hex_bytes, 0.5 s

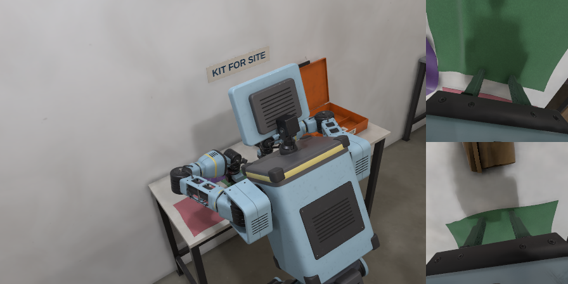R 145 1193 1405, 0 100 0, 54 0 -84, 51. L -38 1193 1286, -1 100 0, 52 0 -86, 51. Base. Camera 1213, -7 56 82, 99 13 0

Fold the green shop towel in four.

7FC7FD87680080080089E8077FB86F8008008008A2800800800
